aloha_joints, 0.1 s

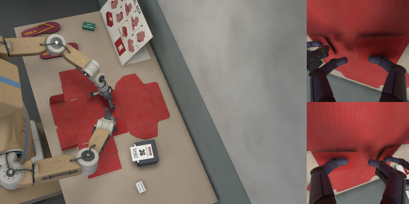R joints 86 10 -109 67 -40 -3 54, 535 -45 24, 31 37 -87, -14 93 34, 46, tips 0 -31 132, 0 31 131. L joints 85 5 -110 56 -40 3 52, 565 46 24, 33 -36 -87, 12 93 -34, 47, tips 0 33 132, 0 -31 130. Torso joints 469. Base. Camera 234 -586 1760, 29 30 -91, 93 -32 19
[1.490, 0.091, -1.926, 0.970, -0.692, 0.054, 0.903, 0.38, 0.000, 0.033, 0.132, 0.000, -0.031, 0.130, 1.497, 0.168, -1.904, 1.177, -0.707, -0.051, 0.951, 0.36, 0.000, -0.031, 0.132, 0.000, 0.031, 0.131, 0.469, 0.000, 0.000, 0.000]

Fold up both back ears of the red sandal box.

[1.541, 0.119, -1.911, 1.032, -0.751, 0.036, 0.928, 0.38, 0.000, 0.034, 0.132, 0.000, -0.032, 0.131, 1.545, 0.193, -1.886, 1.229, -0.769, -0.058, 0.981, 0.37, 0.000, -0.033, 0.133, 0.000, 0.031, 0.131, 0.469, 0.000, 0.000, 0.000]
